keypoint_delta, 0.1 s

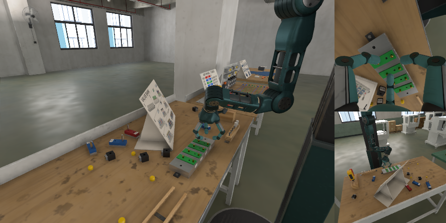R 195 420 701, 3 100 1, -8 2 -100, 50, tips 0 -33 138, 29 16 138, -30 17 138. Base. Camera 493, 0 38 93, 100 -1 0

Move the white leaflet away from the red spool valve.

R503476501494502503494500494t500500499i500500500m500500499 B500500500
